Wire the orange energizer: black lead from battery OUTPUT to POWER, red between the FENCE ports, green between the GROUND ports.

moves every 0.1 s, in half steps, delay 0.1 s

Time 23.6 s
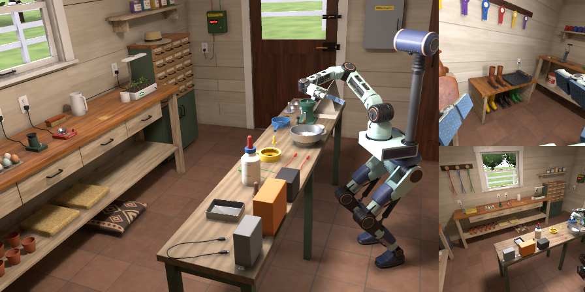C524 R642670772542506409419457460138e687661882

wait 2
B501501500
B502503500
B503505500
B503506500
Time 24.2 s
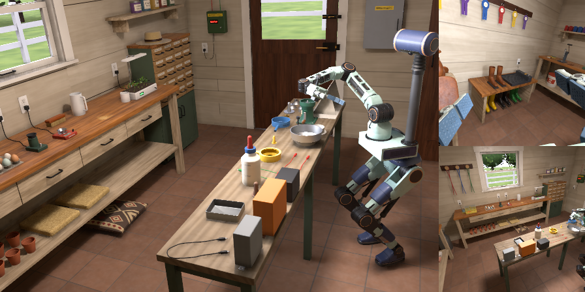C524 R641669771542506409419457460138e687661880

B504507500
B505508500
B506509500
B507511500
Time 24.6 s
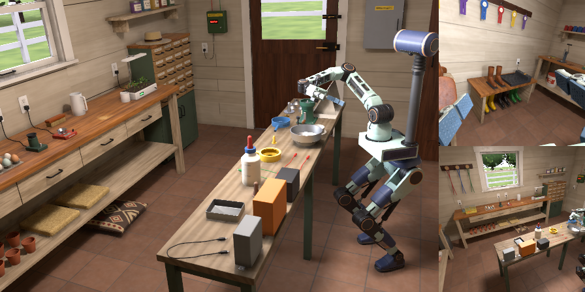C524 R640670768542506409419457460138e686661878

B508513500
B508514499
B509515499
B510516500
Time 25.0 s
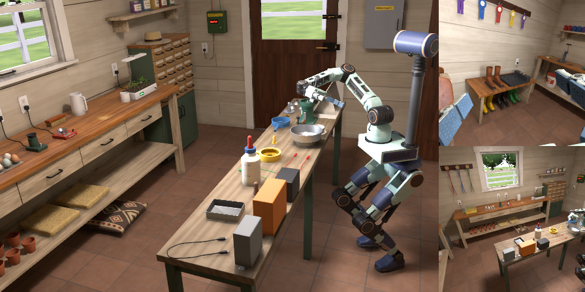C524 R637669761541506409419457460138e683661870

B511517500
B512518500
B512520500
B513521500
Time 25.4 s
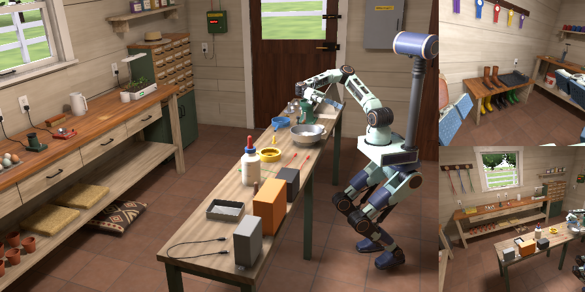C524 R634669754541506409419457460138e680661864

B514522499
B515524499
B515525500
B515526500
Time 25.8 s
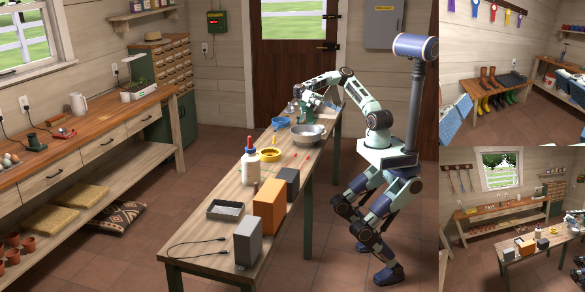C524 R629670741541506409419457460138e675661851

B516527500
B517528499
B518529499
B519530499
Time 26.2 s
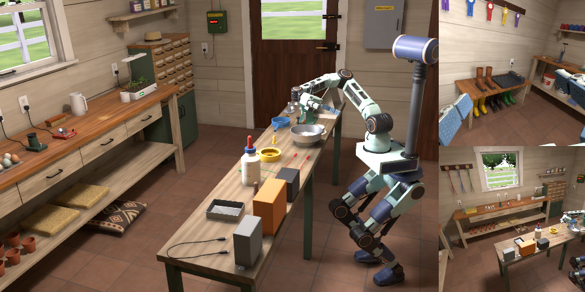C524 R623669728541506409419457460138e670661838

B519530500
B519531500
B520533500
B521534499
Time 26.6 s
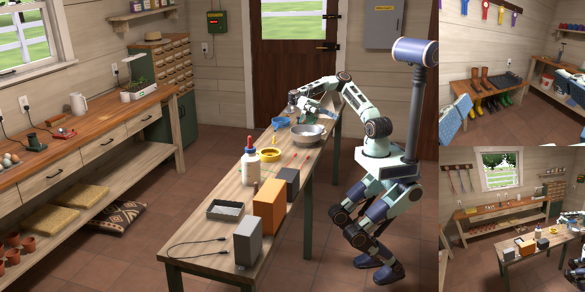C524 R618669716541506409419457460138e665661827

B521534499
B522535499
B522536500
B522536500
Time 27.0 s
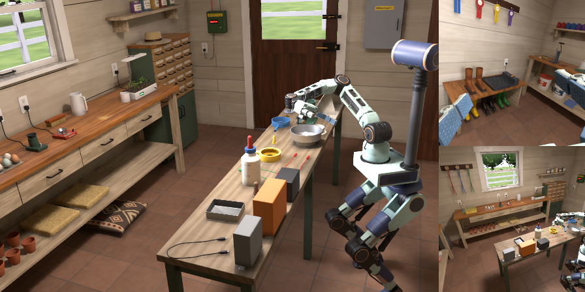C524 R610670697541506409419457461138e657661806

B523537499
B524538499
B524539500
B524539500
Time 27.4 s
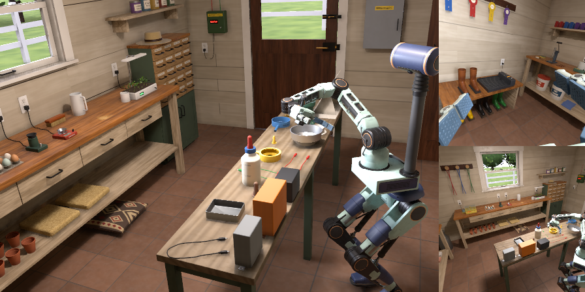C524 R603669680541506409419457461138e650661789

B524539499
B524540499
B525541499
B525540500
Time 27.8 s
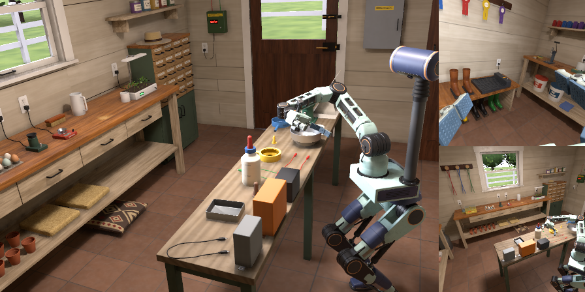C524 R595670661540506409419457461138e642661770

B525541500
B525541499
B526542499
B526541499
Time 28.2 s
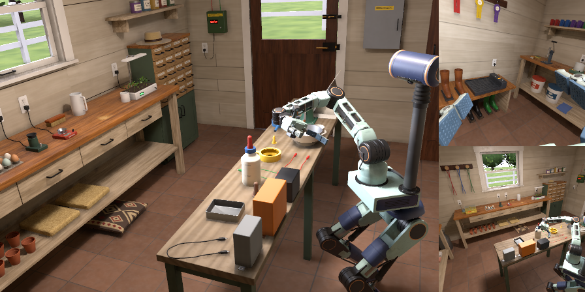C524 R587670642540506409419457461138e634661751

B526541499
B525541499
B525542500
B525542500
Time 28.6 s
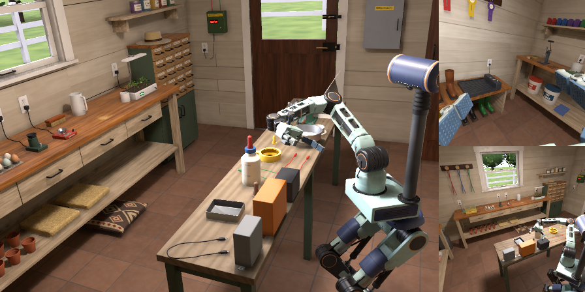C524 R579670623540506409418457461138e626661732

B526542499
B526541499
B525541500
B526541500
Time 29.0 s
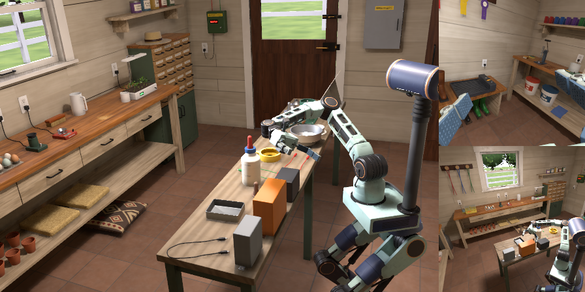C524 R570669604540506409418457461138e618661712

B526541499
B525540499
B524541499
B524540499
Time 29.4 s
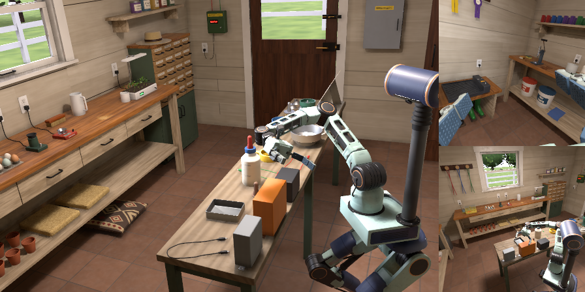C524 R562669584540506408418457462138e610661693

B524539499
B524539500
B524538500
B524538500
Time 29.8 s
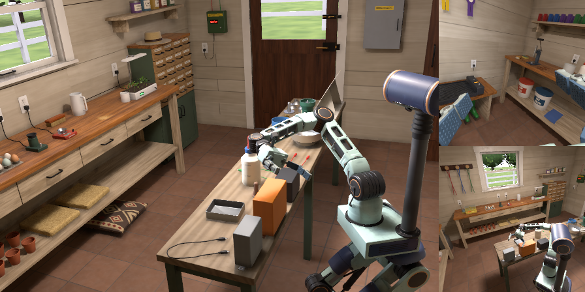C524 R554669566540506408418457462138e602661675

B523538499
B522536499
B522536499
B522536500
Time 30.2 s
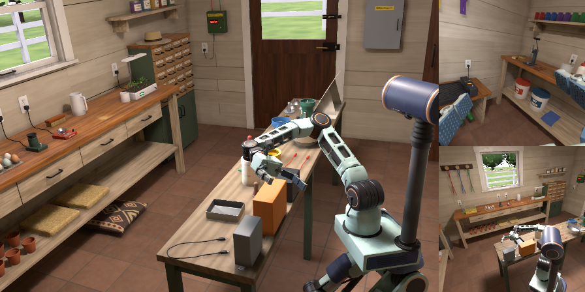C524 R546669549539506408418457462138e595661658

B521534500
B521533499
B521533499
B520532500
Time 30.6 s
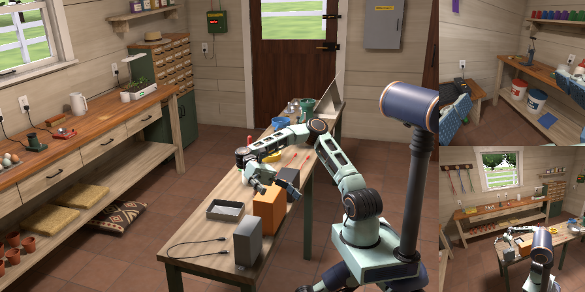C524 R539670534539506408418457462138e588661642

B519531500
B518530499
B518530499
B517529500
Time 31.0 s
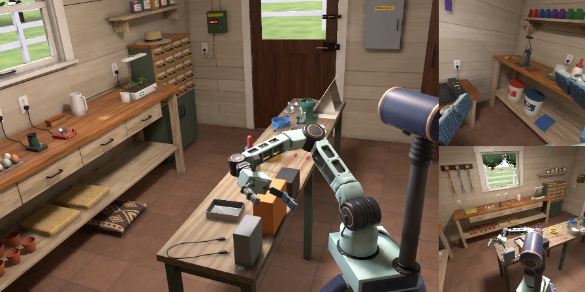C524 R534669521539506408418457462138e583661631

B516527500
B516525500
B516525499
B515524499
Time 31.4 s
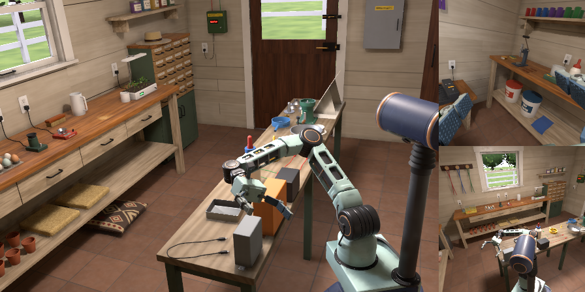C524 R528670507539506408418457462138e577661616

B514523500
B513521500
B512520500
B512519499
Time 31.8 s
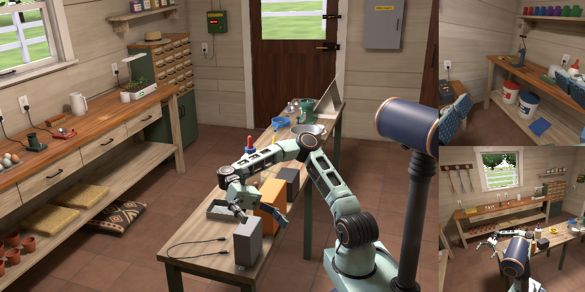C524 R523670497539506408418457462138e572661605

B511518500
B510516500
B509515500
B509514499
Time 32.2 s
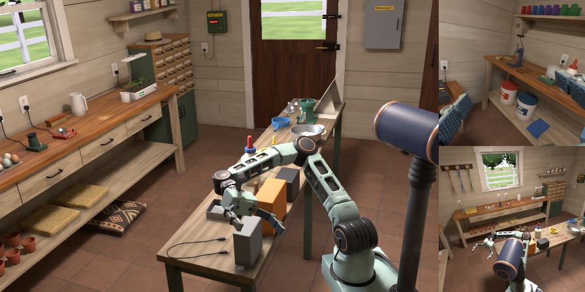C524 R520670489539506408418457462138e569661598

B508513500
B507512500
B506510500
B505508500
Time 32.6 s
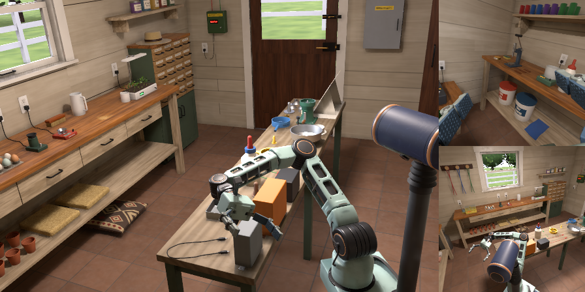C524 R518669484539506408418457462138e567661592

B504507500
B504506500
B503504500
B502503500
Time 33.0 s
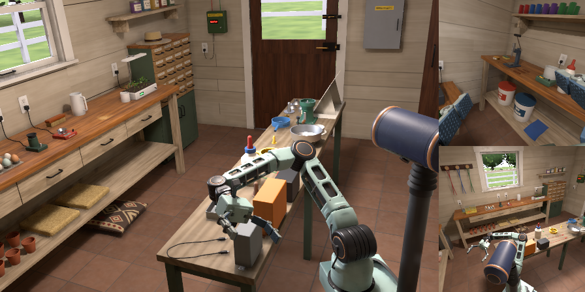C524 R516670481539506408418457462138e565661589

hold
B501501499
B502502497
B504504494
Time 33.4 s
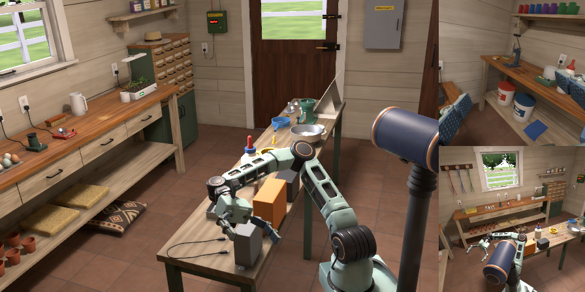C524 R516669481539506408418457463138e565661589

B506507491
B508509487
B510511483
B512513480
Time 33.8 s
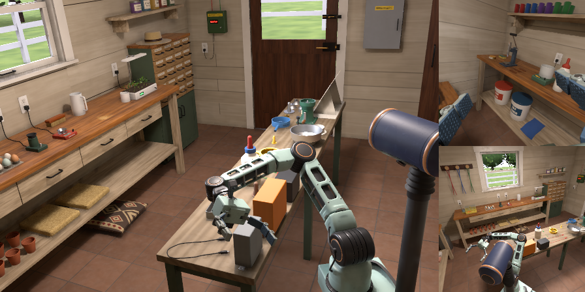C524 R512669480535506407416457466138e565661586

B513515478
B516517475
B518519471
B520522468
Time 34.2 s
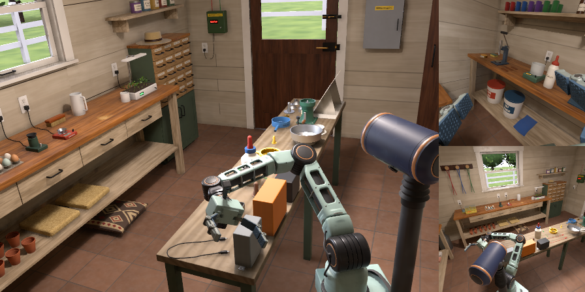C524 R503669479528506404414457472138e565661581

B521523465
B523525463
B525527459
B527528458
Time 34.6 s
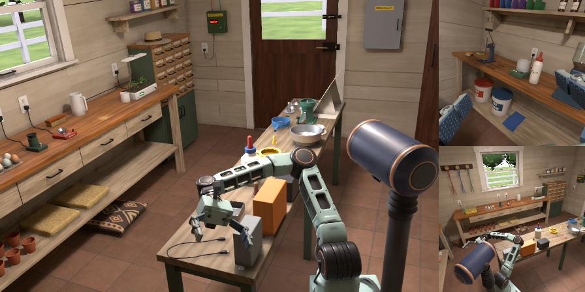C524 R491670479517506402411457482138e563661573

B528529456
B530531453
B531532450
B532533449
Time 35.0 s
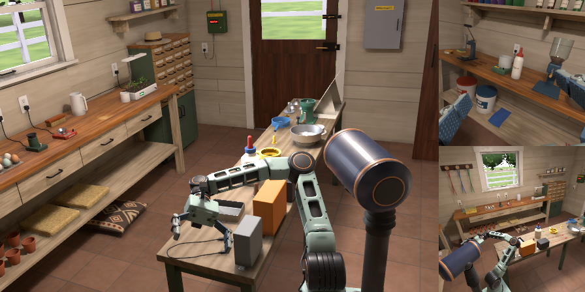C524 R475669480503506400410457495138e560661563

B533534447
B534535447
B535536445
B536537443
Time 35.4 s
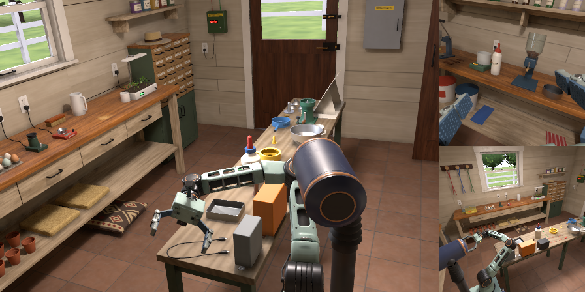C524 R458669484487506401410457509138e555661553

B537538442
B537538442
B537538441
B538539440
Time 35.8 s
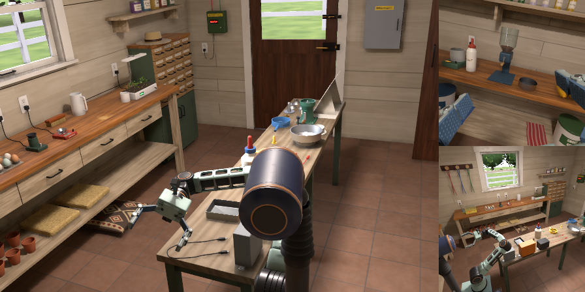C524 R440669492469506405413457525138e548661542

B538539440
B538538441
B538538441
B538538441
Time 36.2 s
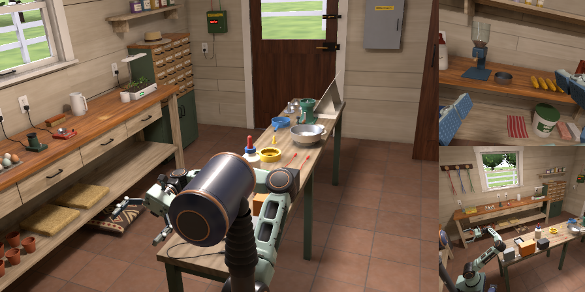C524 R425669502455506411418457538138e541661536

B537538442
B536537443
B535536444
B535536444
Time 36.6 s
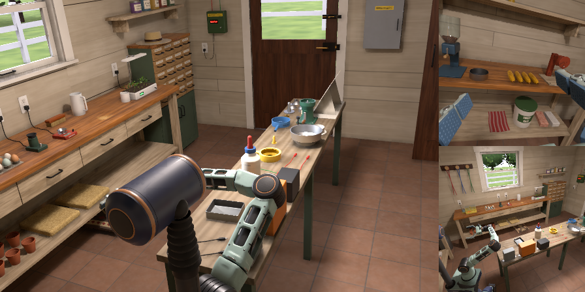C524 R410669517438506421427457554138e528661527

B534536446
B533535447
B532533449
B531531451
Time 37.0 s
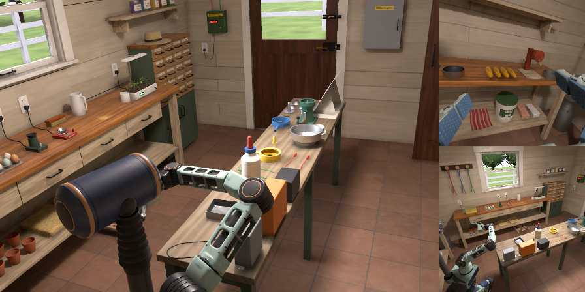C524 R399669531427506432437457564138e517661522

B530531453
B528530455
B526528459
B525526460
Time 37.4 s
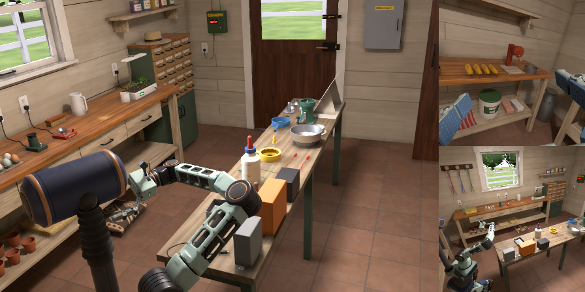C524 R392669545418506443446457572138e508661520

B523524463
B521523466
B519521469
B517518472
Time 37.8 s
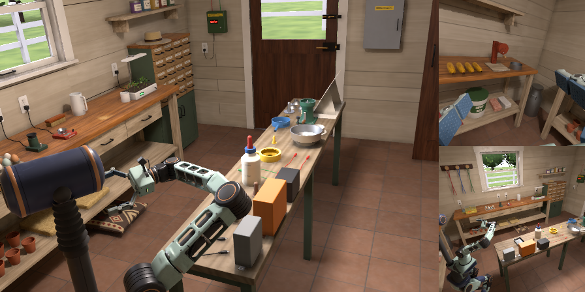C524 R388670556413506452454457578138e501661519

B516517474
B514515477
B512513481
B509511484
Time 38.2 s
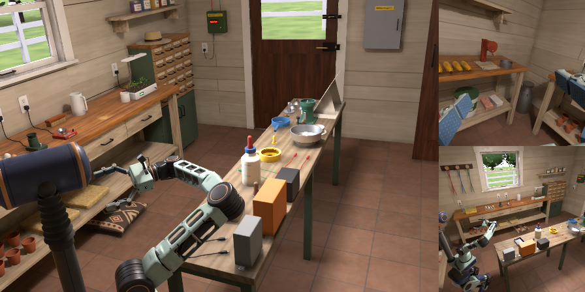C524 R386670563410506458459457581138e496661518

B507508488
B505506491
B504504495
hold
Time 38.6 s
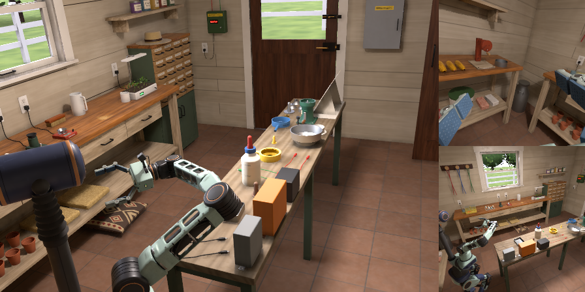C524 R385670566408506460462457582138e494661518

B501501499
B500502497
B501504495
B502505493
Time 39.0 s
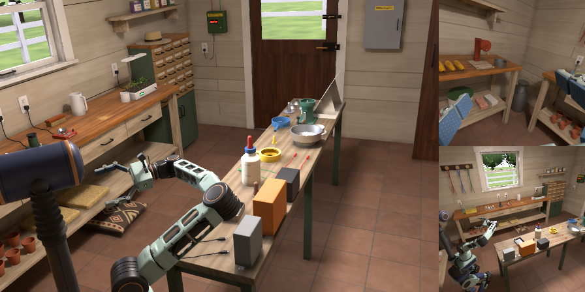C524 R385669567408506461462457582138e493661518

B503507491
B503508490
B503510488
B504512486
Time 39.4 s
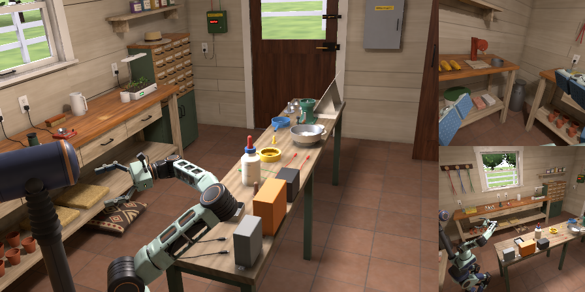C524 R384669569407506464465457583138e491661516

B505513484
B505514482
B506515480
B506517478
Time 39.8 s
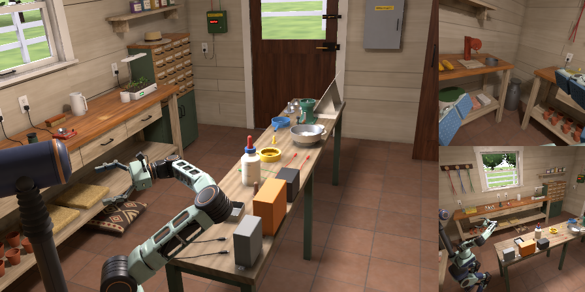C524 R383669571405506468469457585138e487661515

B507519477
B507520475
B508521474
B508522472
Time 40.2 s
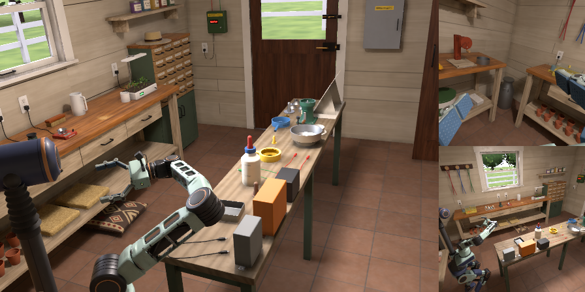C524 R381669577403506476476457587138e479661511

B509524470
B510525468
B510526467
B510527466
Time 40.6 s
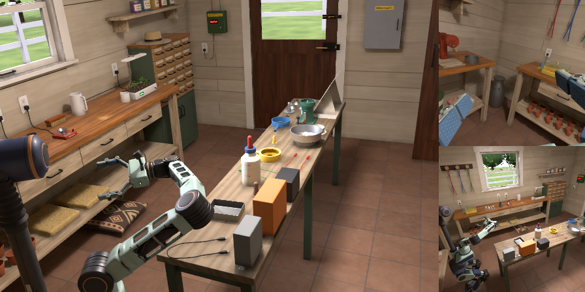C524 R379670583401506486484457589138e471661508

B511529464
B512530462
B512530462
B512531460
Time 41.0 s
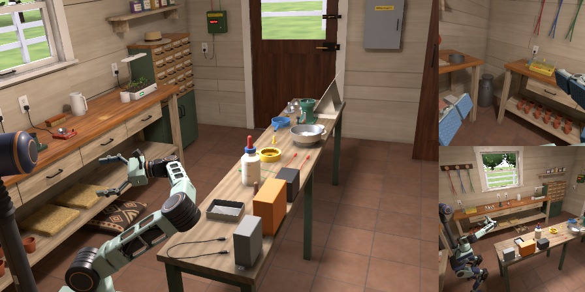C524 R377670590400506495493457590138e463661507

B512532459
B513534457
B513534457
B514535456
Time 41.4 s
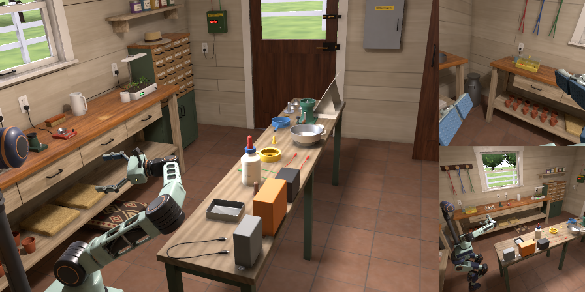C524 R377669598400506508504457590138e452661505

B514536455
B514537454
B514537452
B515538452
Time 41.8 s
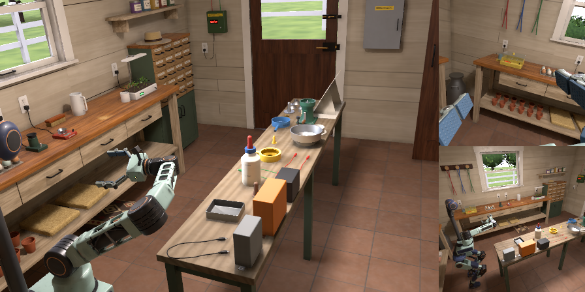C524 R377669609403506523518457588138e435661505

B515538452
B515539451
B515539451
B516539450
